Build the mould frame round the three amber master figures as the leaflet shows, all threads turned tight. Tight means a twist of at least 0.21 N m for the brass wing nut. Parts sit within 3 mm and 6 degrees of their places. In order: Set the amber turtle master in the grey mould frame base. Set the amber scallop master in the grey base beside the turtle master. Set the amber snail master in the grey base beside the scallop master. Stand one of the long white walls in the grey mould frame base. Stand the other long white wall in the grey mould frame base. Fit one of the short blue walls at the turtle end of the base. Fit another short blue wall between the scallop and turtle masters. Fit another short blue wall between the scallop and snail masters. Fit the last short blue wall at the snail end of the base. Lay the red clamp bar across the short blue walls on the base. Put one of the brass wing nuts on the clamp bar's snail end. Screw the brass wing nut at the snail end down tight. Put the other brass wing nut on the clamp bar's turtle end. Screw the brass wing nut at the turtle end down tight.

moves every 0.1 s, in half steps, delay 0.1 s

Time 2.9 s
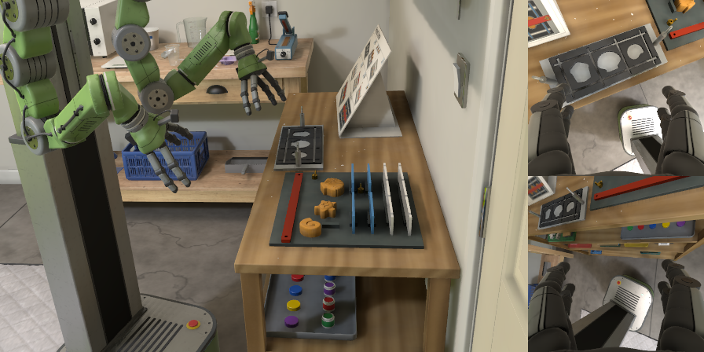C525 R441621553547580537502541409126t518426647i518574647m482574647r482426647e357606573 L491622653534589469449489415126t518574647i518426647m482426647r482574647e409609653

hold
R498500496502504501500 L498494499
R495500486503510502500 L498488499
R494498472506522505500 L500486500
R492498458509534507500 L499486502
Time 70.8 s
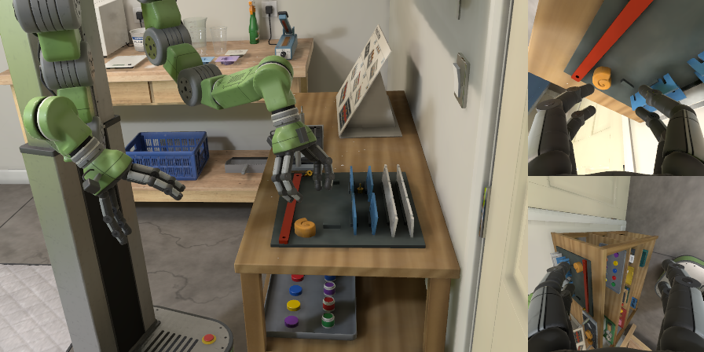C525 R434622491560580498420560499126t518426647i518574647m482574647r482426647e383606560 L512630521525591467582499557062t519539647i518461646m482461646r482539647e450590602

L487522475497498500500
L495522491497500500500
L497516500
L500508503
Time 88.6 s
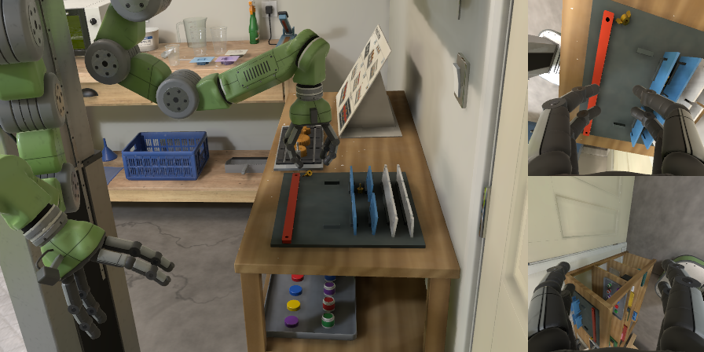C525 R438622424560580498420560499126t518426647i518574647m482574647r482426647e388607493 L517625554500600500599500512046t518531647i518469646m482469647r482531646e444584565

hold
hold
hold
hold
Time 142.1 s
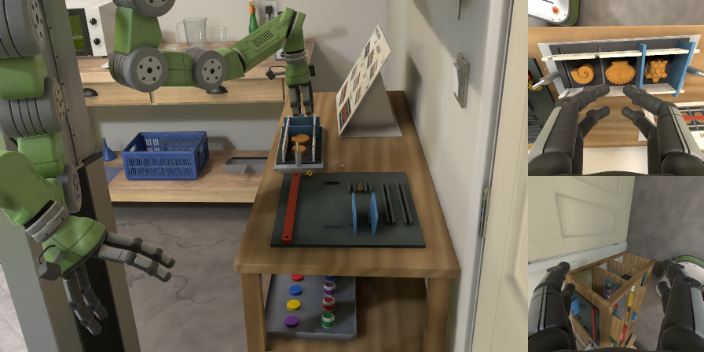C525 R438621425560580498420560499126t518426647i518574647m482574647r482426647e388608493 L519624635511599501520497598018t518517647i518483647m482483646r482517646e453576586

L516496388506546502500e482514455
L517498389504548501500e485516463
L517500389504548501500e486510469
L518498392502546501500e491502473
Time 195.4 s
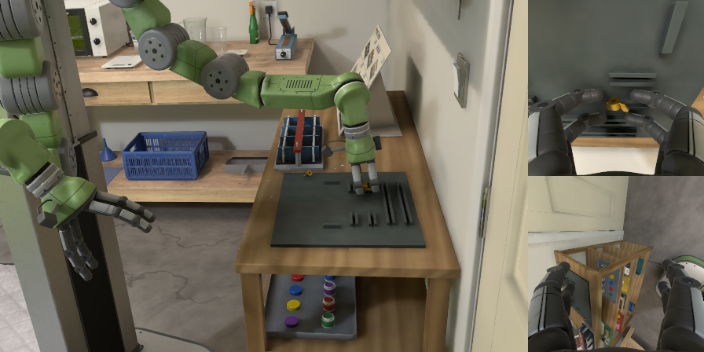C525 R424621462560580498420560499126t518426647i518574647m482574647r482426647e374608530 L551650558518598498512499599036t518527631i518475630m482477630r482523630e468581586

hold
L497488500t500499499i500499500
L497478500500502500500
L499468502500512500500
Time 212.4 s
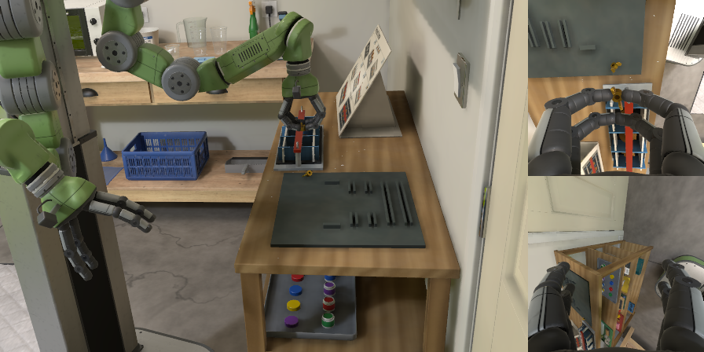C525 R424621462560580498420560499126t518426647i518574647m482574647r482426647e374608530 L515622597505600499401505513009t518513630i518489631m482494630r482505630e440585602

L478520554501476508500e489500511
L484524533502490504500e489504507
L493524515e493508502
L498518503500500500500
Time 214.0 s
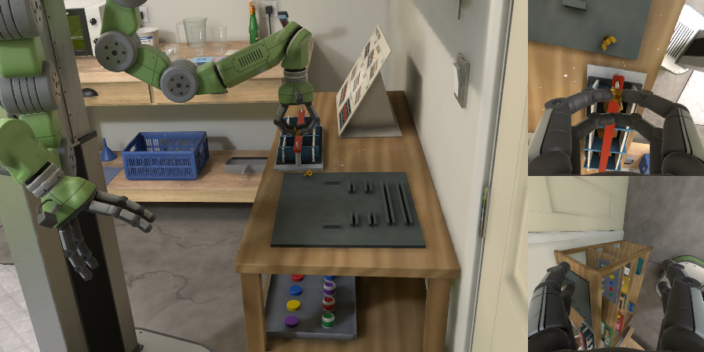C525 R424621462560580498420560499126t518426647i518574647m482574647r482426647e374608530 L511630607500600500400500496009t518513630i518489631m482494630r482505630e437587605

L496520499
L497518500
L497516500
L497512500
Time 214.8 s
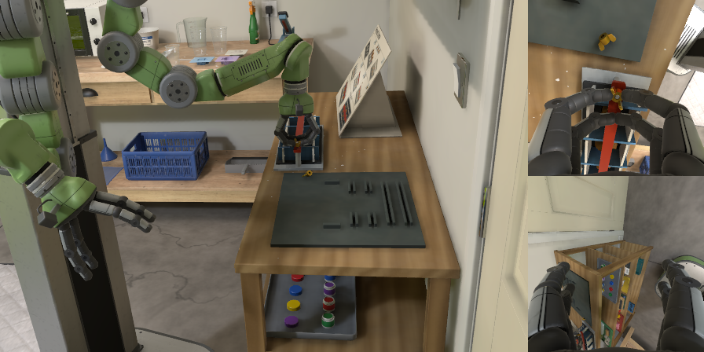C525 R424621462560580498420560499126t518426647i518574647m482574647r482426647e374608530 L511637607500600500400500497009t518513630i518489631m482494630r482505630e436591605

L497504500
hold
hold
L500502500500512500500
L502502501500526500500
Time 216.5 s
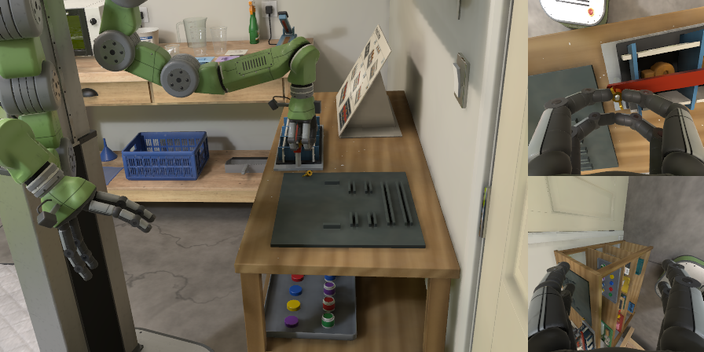C525 R424621462560580498420560499126t518426647i518574647m482574647r482426647e374608530 L515638601500600500540500592009t518513631i518489630m482494630r482505630e439583604

L485502491498612499500
L483502492500612500500
L482502497500614500500
L483500499500614500500
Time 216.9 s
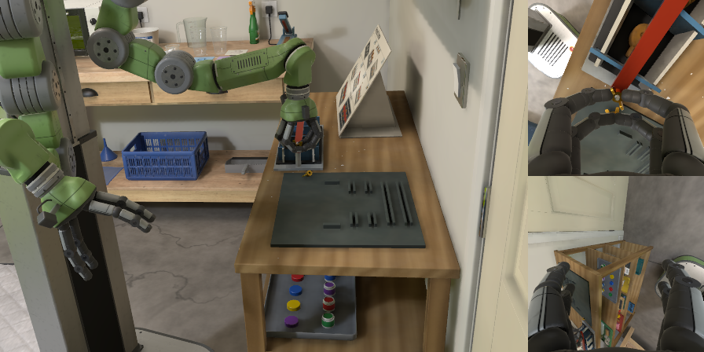C525 R424621462560580498420560499126t518426647i518574647m482574647r482426647e374608530 L512638599500600501596500530009t518513631i518489630m482494630r482505630e435580603

L482500504500614500500
L482502507498612499500e483502502
L485502509498612499500e488508503
L489500511500612500500e490504503
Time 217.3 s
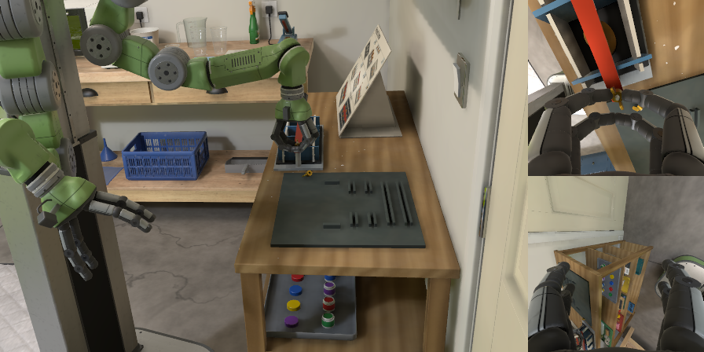C525 R424621462560580498420560499126t518426647i518574647m482574647r482426647e374608530 L509638599501600500585499447009t518513631i518489630m482494630r482505630e431579604

L490500513500614500500e496504502
Re500494503 L493502515500614500500e498502503
L498502516500614500500e500502503
L501502516500610500500e506500502
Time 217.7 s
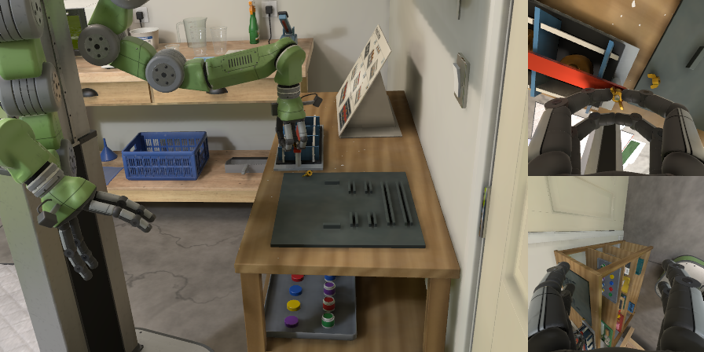C525 R424621462560580498420560499126t518426647i518574647m482574647r482426647e374608530 L507638603501600499516499401009t518513631i518489630m482494630r482505630e430580604

L500500513502594501500
L503500510502576501500
L501502506500550500500
L500502503500528500500
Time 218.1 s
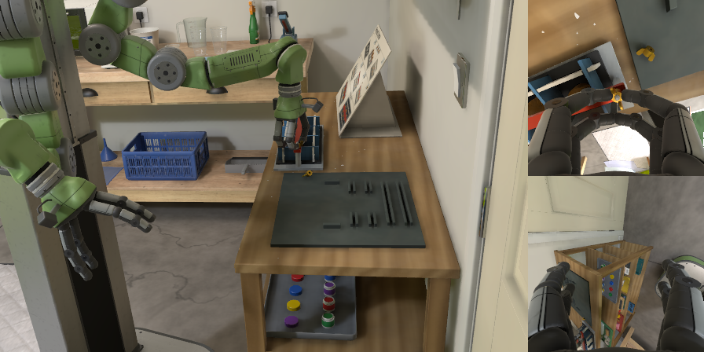C525 R424621462560580498420560499126t518426647i518574647m482574647r482426647e374608530 L508638605500600500447500415009t518513631i518489630m482494630r482505630e431578605

hold
hold
hold
L496500499499496502500t500496498i500507497m500506497r500494497
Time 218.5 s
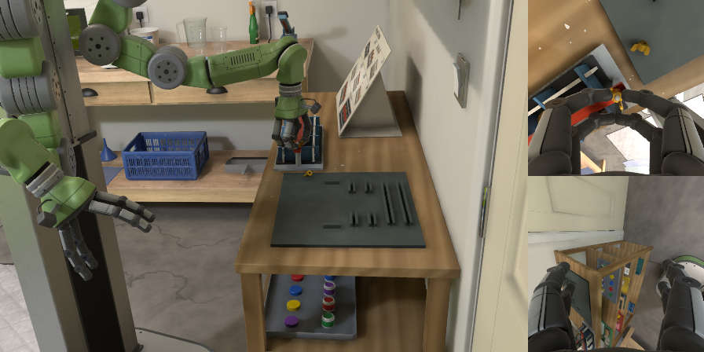C525 R424621462560580498420560499126t518426647i518574647m482574647r482426647e374608530 L508638606500600500437500422009t518513630i518489630m482494630r482505630e431578605

L496500499499490502500t500500501i500501500m500501500r500499500
L495502496500474500500t500501500i500499500m500499500r500501500
L494500495500458500500t500502500i500499500m500498500r500502500
L492500491502436501500t500502499i500498499m500498499r500502499
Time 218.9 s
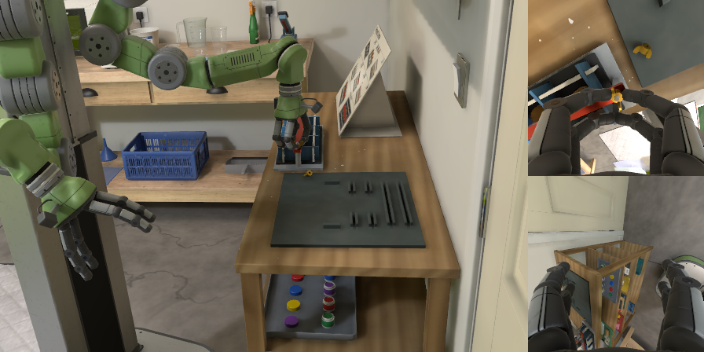C525 R424621462560580498420560499126t518426647i518574647m482574647r482426647e374608530 L508638605500600499448499414011t518514631i518487631m482492630r482506630e431578605

L494500488502416501500t500503499i500498499m500497499r500503499
L497498485500400500500t500508500i500492499m500489500r500512500
L499498484500390500500t500512501i500485499m500484501r500518501
L502498484500386500500t500509501i500488500m500485501
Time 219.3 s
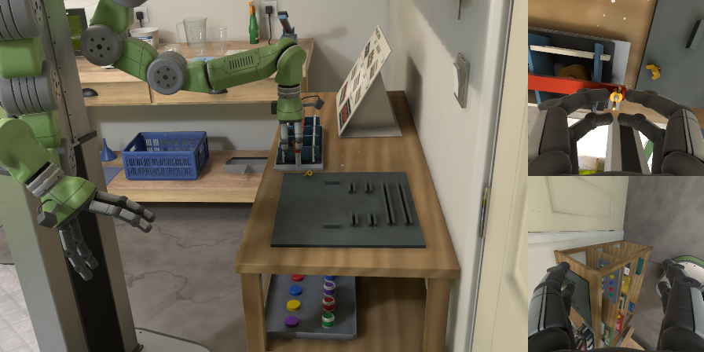C525 R424621462560580498420560499126t518426647i518574647m482574647r482426647e374608530 L507638602500600500512500401022t518520630i518482630m482486630r482513630e430581604

L507498485500386500500t500504501i500494501
L511498489501384498500
L512500491501384498500
L512500494500386500500t500499499i500501500
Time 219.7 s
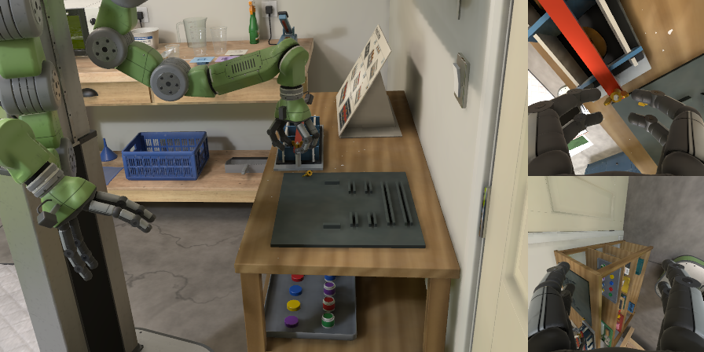C525 R424621462560580498420560499126t518426647i518574647m482574647r482426647e374608530 L509638599500600500584500445037t518527632i518473631m482474631r482525631e432585604

L514498495500386500500
L516498499500386500500t500500499
L515500504498386499500
L513500510500386500500
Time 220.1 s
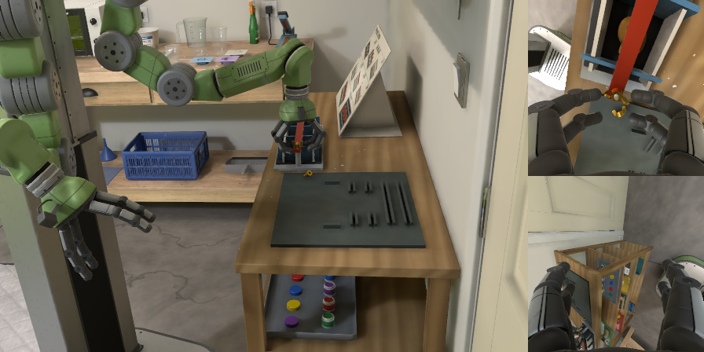C525 R424621462560580498420560499126t518426647i518574647m482574647r482426647e374608530 L512638599500600500596500528036t518526631i518474631m482474631r482526631e436589603

L511498511500384500500
L509498512500386500500
L506498515500386500500
L502498517500386500500
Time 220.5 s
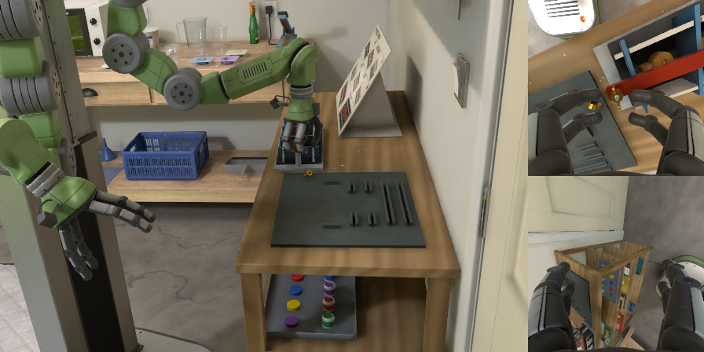C525 R424621462560580498420560499126t518426647i518574647m482574647r482426647e374608530 L515638601500600500540500592037t518526631i518474631m482474631r482526631e439592604

L499498517501386498500
L495498516501386498500
L491500515500386500500
L489500514500386500500
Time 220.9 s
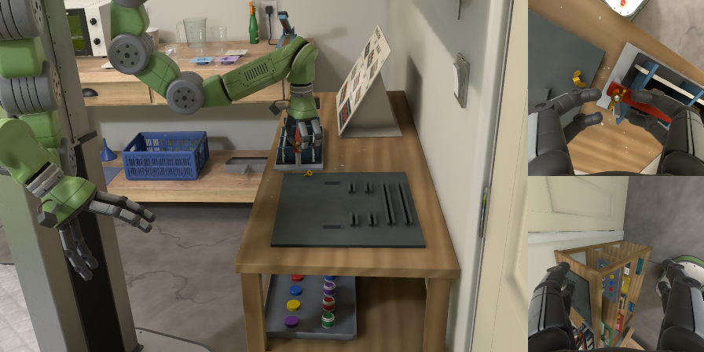C525 R424621462560580498420560499126t518426647i518574647m482574647r482426647e374608530 L515638605500600501456499590037t518526631i518474631m482474631r482526631e440595604

L486500512500386500500
L485498509500386500500e492508504
L482498507500386500500e489506501
L480498502500386500500
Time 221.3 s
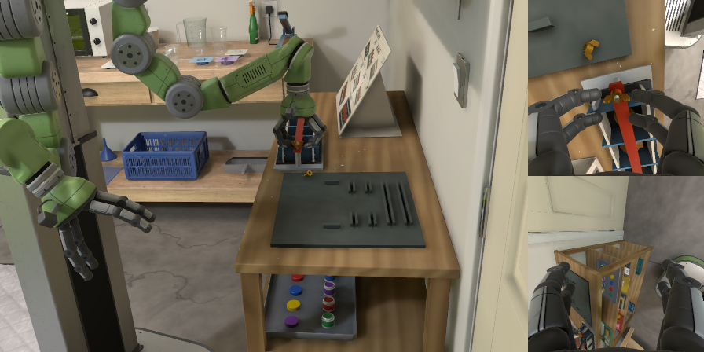C525 R424621462560580498420560499126t518426647i518574647m482574647r482426647e374608530 L512638607500600501403500524037t518526631i518474631m482474631r482526631e439598605

L481500498500388500500
L485498496500404500500e492506501
L488498496500426500500e491500498
L492500497500450500500
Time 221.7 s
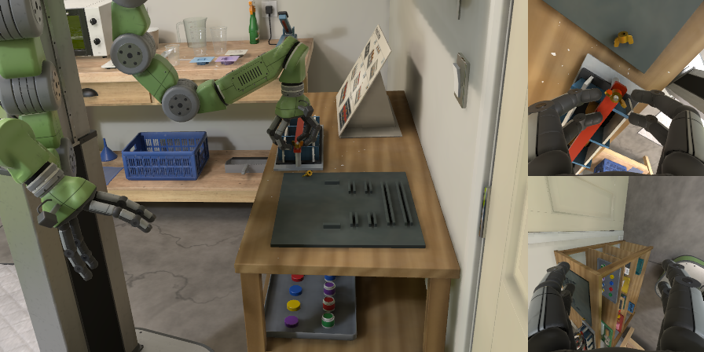C525 R424621462560580498420560499126t518426647i518574647m482574647r482426647e374608530 L509638606499600500413500450037t518526631i518474631m482474631r482526631e437600605

L494500498500470500500
L496498499500484500500
L497500500500492500500
hold
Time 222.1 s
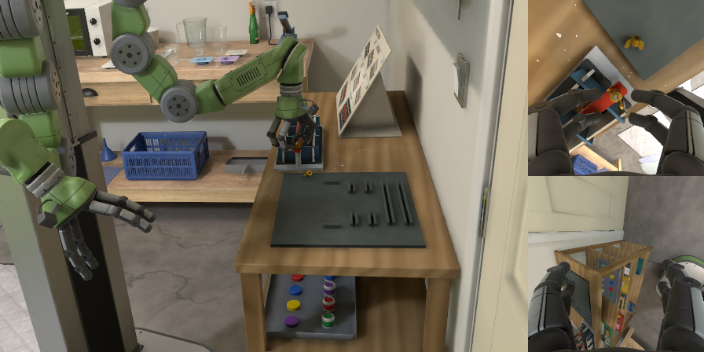C525 R424621462560580498420560499126t518426647i518574647m482574647r482426647e374607530 L508638606499600500426500433037t518526631i518474631m482474631r482526631e436600605

hold
hold
L498498499500498500500t500495500i500505500m500505500r500495500
L498498499500496500500
L497498500498496499500i500505500m500505500r500495500
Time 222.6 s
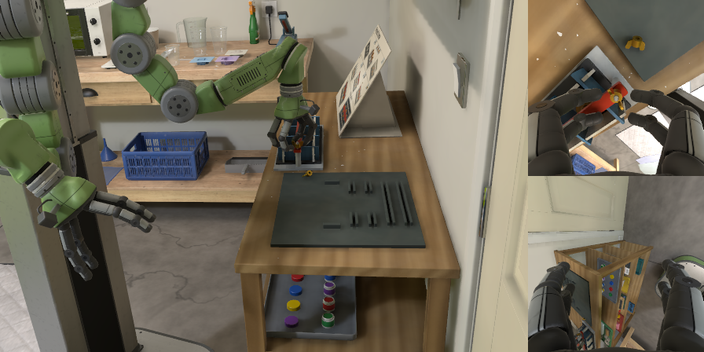C525 R424621462560580498420560499126t518426647i518574647m482574647r482426647e374607530 L508638606499600500427500431032t518524631i518476631m482476631r482524631e436601605

L497498500498496499500t500498500i500505500m500505500r500495500
L498496499501494498500t500498500i500505500m500505500r500495500
L498496499501494498500t500498500i500505500m500505500r500495500
L498498499500496500500t500497500i500505500m500505500r500495500
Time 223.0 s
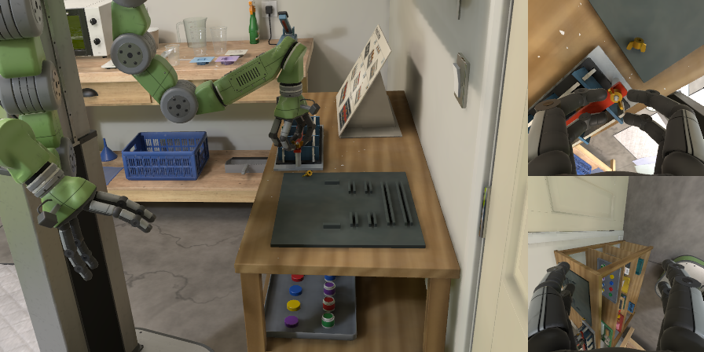C525 R424621462560580498420560499126t518426647i518574647m482574647r482426647e374607530 L508638606500600500430500429023t518520631i518482631m482482630r482518630e436601605

L497498500500496500500t500496500i500505500m500505500r500495500
L497498500500494500500t500496500i500505500m500505500r500495500
Lt500496500i500505500m500505500r500495500
L499498502498500499500t500496500i500500499m500505500r500495500
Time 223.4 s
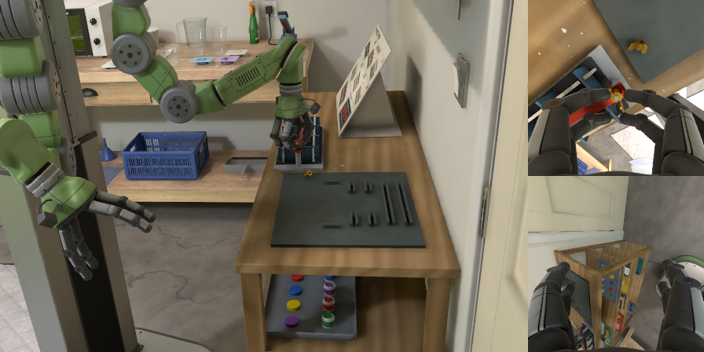C525 R424621462560580498420560499126t518426647i518574647m482574647r482426647e374607530 L508638606500600500433500426014t518516631i518486631m482487631r482512631e436601605

L499500502498506499500t500496500m500505500r500495500
L499500502500518500500t500501500i500499499m500505500r500495500
L500498503500530500500m500505500r500495500
L504498505500550500500t500496498i500507497m500505497r500495497
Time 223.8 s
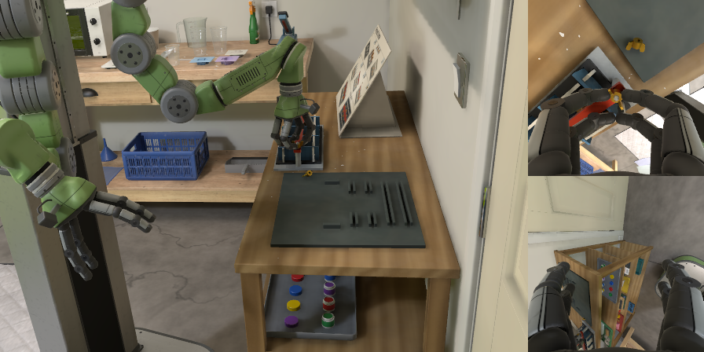C525 R424621462560580498420560499126t518426647i518574647m482574647r482426647e374607530 L508638606500600500426500433013t518514631i518485631m482493631r482507631e436601605

L508498506500572500500t500491496i500513494m500510493r500490493
L512500504500592500500t500488493i500517490m500514489r500486489
L515498504501606498500t500491494i500514491m500512491r500488491
L514498501501614498500t500490494i500515491m500513491r500487491
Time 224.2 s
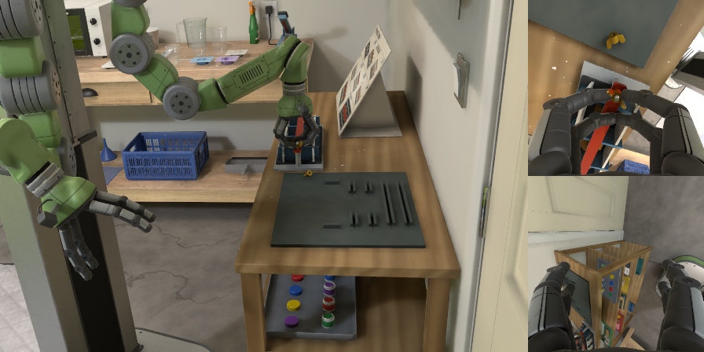C525 R424621462560580498420560499126t518426647i518574647m482574647r482426647e374607530 L511638607500600500401500485009t518513630i518488630m482494630r482506630e437599605

L517498498500614500500
L515498494500614500500
L513498493498614499500t500489493
L511498489498614499500
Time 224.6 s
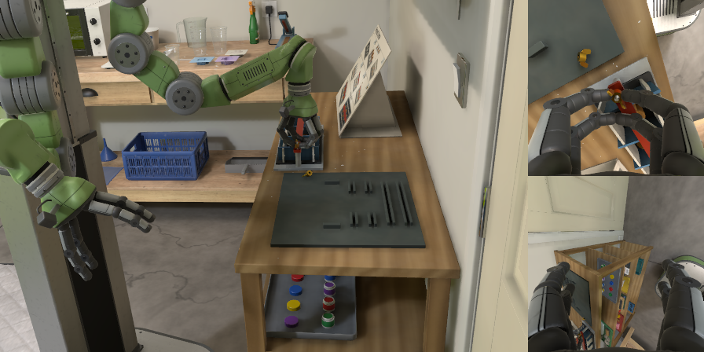C525 R424621462560580498420560499126t518426647i518574647m482574647r482426647e374607530 L514638606499600500425500566009t518513630i518488630m482494630r482506630e440596605

L508498486500614500500
Re500502500 L507498485500614500500e501478496
L502498484500614500500
L499498484498614499500
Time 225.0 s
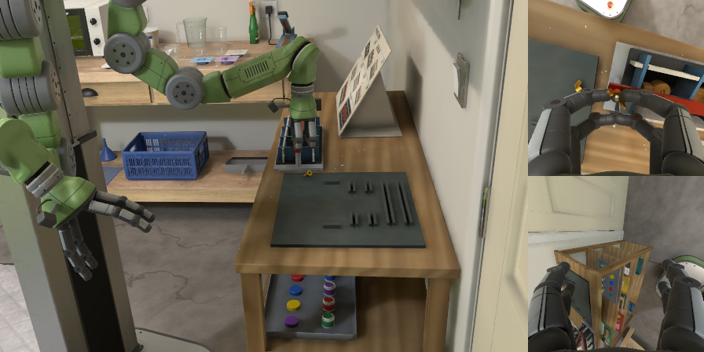C525 R424621462560580498420560499126t518426647i518574647m482574647r482426647e374608530 L515638603499600500501500600009t518513630i518488630m482494629r482506630e441592604

L497498485498616499500
L494498485500616500500
L490498487500614500500
L487498490500614500500
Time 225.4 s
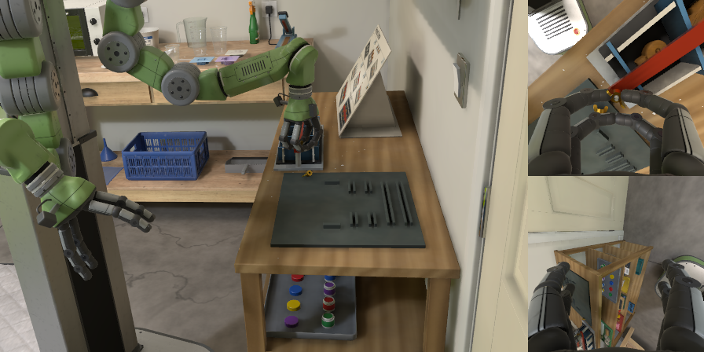C525 R424621462560580498420560499126t518426647i518574647m482574647r482426647e374608530 L514638600499600501577500563009t518513630i518487630m482494629r482506630e439589603

L486498492500614500500
L484498495500616500500
L483498499498614499500
L485498503498614499500
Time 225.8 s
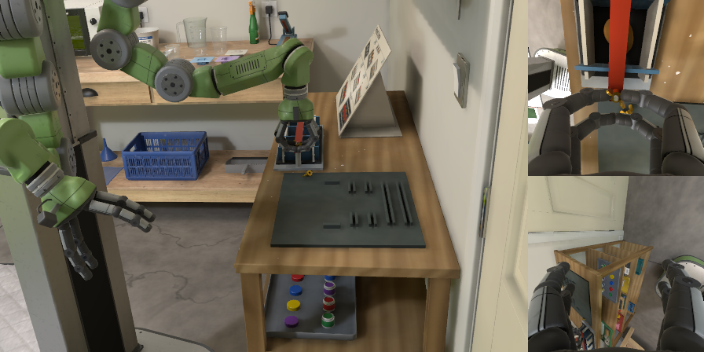C525 R424621462560580498420560499126t518426647i518574647m482574647r482426647e374608530 L510638599500600501598500482009t518512630i518487630m482494629r482506630e435586603

L485498506500614500500
L488498509500616500500
Re501500498 L489498511500616500500e488474503
L492498514500616500500
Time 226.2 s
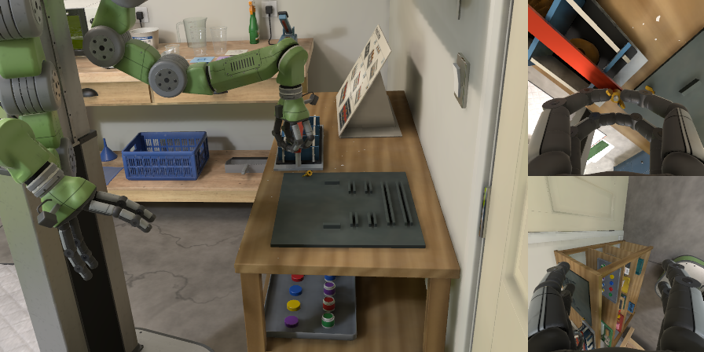C525 R424621462560580498420560499126t518426647i518574647m482574647r482426647e374608530 L508638601500600500550500413009t518512630i518487630m482494629r482506630e431583604

L495498514500612500500
L497498513500596500500e499498502
L500498510500578500500e502500501
L499498507500554500500e502498501
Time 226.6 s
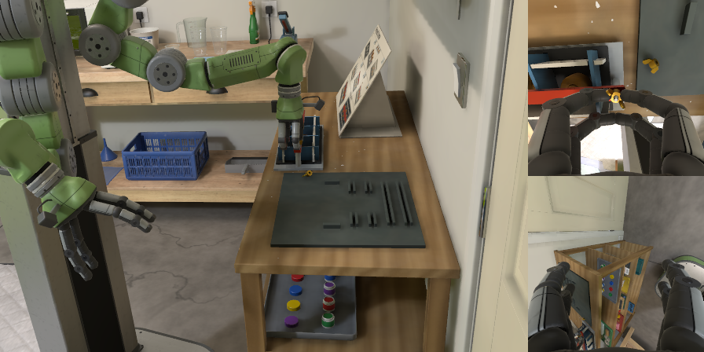C525 R424622462560580498420560499126t518426647i518574647m482574647r482426647e374608530 L507638604500600500475500403009t518512630i518487630m482494629r482506630e430579604

L499498504500532500500
L499498502501516498500
hold
L499498502500502500500
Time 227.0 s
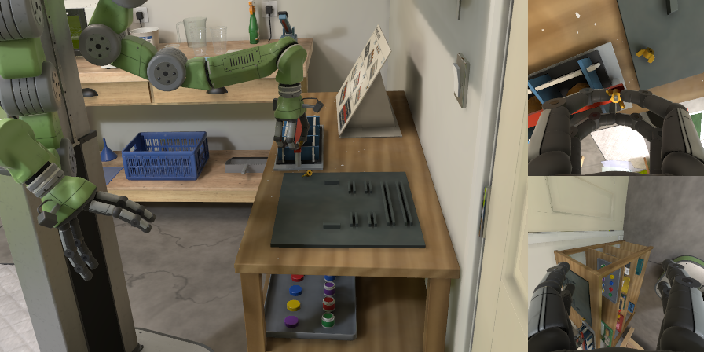C525 R424621462560580498420560499126t518426647i518574647m482574647r482426647e374608530 L508638605500600500455500411009t518512630i518487630m482494629r482506630e430579604

hold
hold
L497498500500496500500t500493495i500513493m500510493r500490493
L497498500498490499500t500498499i500505498m500504498r500496498
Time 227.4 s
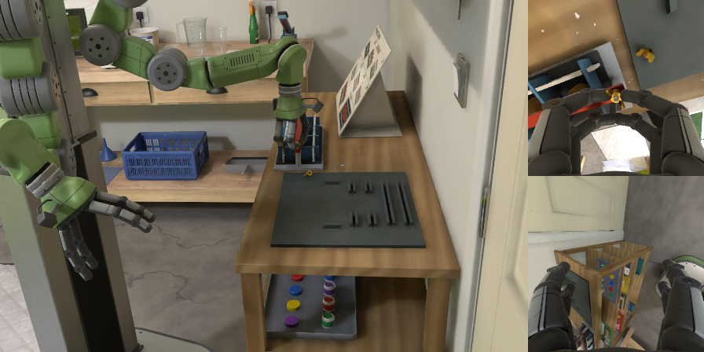C525 R424621462560580498420560499126t518426647i518574647m482574647r482426647e374608530 L508638605500600500455500411009t518512630i518487630m482494629r482506630e431579604

L497498498498476499500t500501500i500499500m500499500r500501500
L494498495500458500500t500501500
L493498492500436500500t500502500i500498500m500498500r500502500
L496498489500416500500t500502500i500498500m500498500r500502500
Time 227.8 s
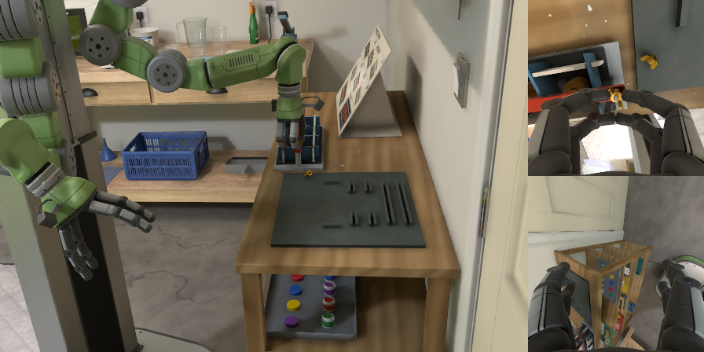C525 R424621462560580498420560499126t518426647i518574647m482574647r482426647e374608530 L507638604500600500478500403012t518514631i518485631m482493630r482507630e430580604

L500498487500402500500t500506500i500494500m500493500r500507500
L504498485500394500500t500511500i500489500m500486500r500515500
L505498486500390500500t500511500i500488500m500484501r500517501
L509498489500388500500t500506500i500493500
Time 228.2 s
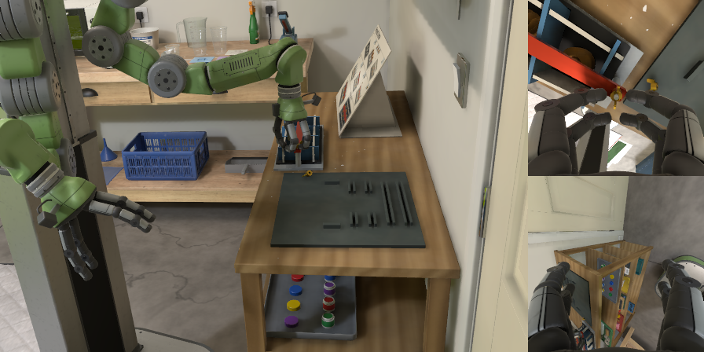C525 R424621462560580498420560499126t518426647i518574647m482574647r482426647e374608530 L508638601500600500550500414028t518522631i518478631m482484630r482516630e431583604

L510500490500388500500
L512500491500390500500m500497500
L514498495500390500500r500501500
L514498501500390500500
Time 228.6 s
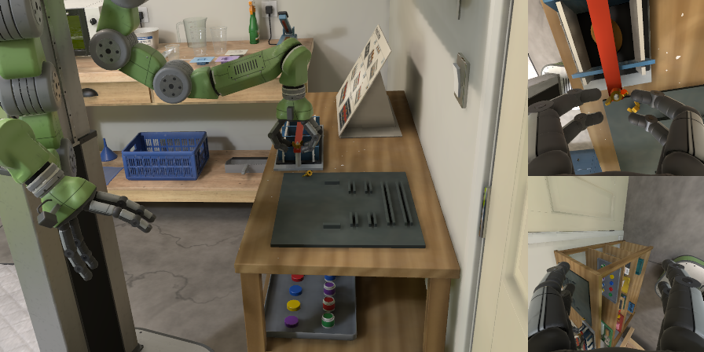C525 R424621462560580498420560499126t518426647i518574647m482574647r482426647e374608530 L510638599500600500598500480037t518526631i518474631m482475631r482526631e434587603

L515500504500390500500
L514500505500390500500
L511498509500390500500
L509498512500390500500
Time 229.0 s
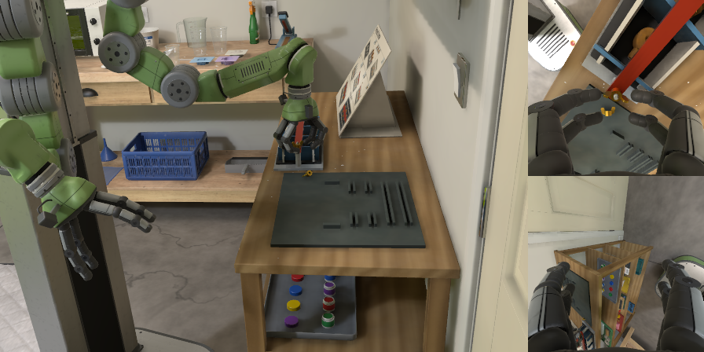C525 R424621462560580498420560499126t518426647i518574647m482574647r482426647e374608530 L514638599500600500580500560036t518526631i518474631m482474631r482526631e438590603

L506498515500390500500
L505498516500390500500
L501498516500390500500
L498500516500390500500
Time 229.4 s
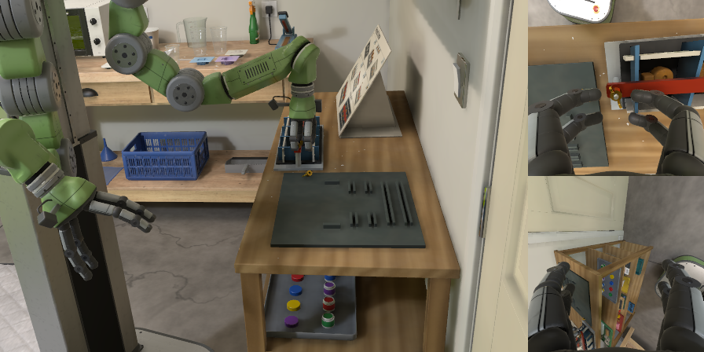C525 R424621462560580498420560499126t518426647i518574647m482574647r482426647e374608530 L516638603500600500509500600036t518526631i518474631m482474631r482526631e441593604

L493500515500390500500
L491498515500390500500
L487498513500390500500e492506504
L486498512500390500500
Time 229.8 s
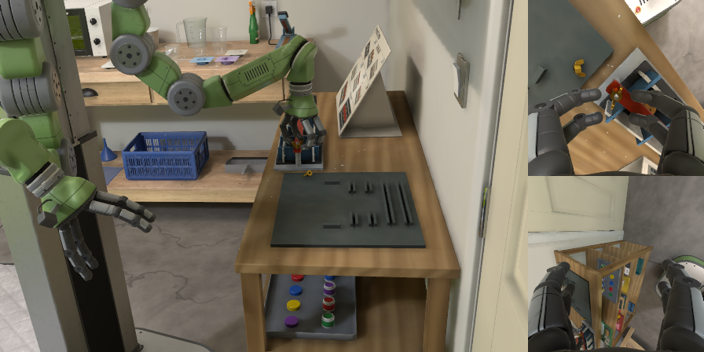C525 R424621462560580498420560499126t518426647i518574647m482574647r482426647e374608530 L514638606500600499432500574036t518526631i518474631m482474631r482526631e441596605

L484500508500390500500
L482500504500390500500
L482498501500390500500
L483498499500392500500
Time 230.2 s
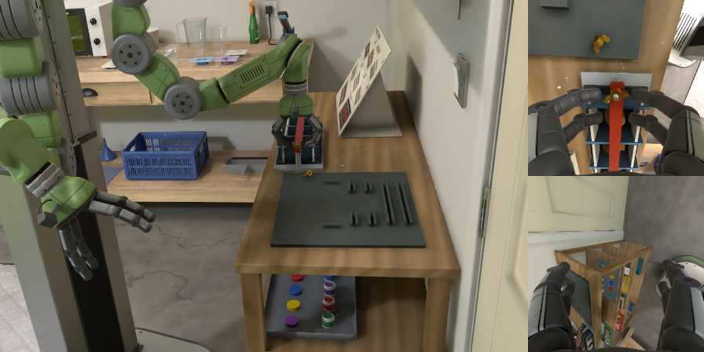C525 R424621462560580498420560499126t518426647i518574647m482574647r482426647e374607530 L511638607500600499400500499036t518526631i518474631m482474631r482526631e438599605

L485500496500406500500e493506499
L489500494500426500500e493502499
L492498497500450500500
L494498498500470500500
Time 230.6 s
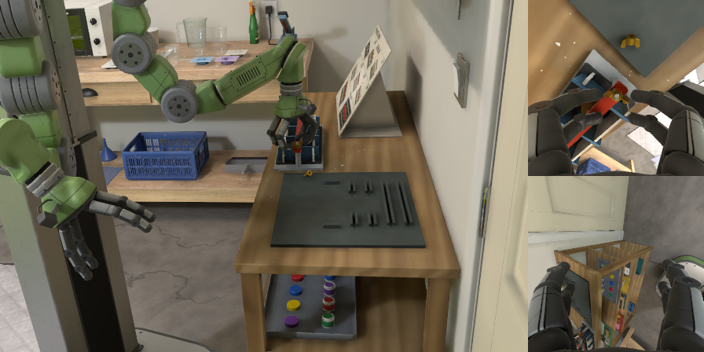C525 R424621462560580498420560499126t518426647i518574647m482574647r482426647e374607530 L509638606501600500421500439036t518526631i518474631m482474631r482526631e436601605

L496500499500484500500
L497500500500492500500
hold
hold
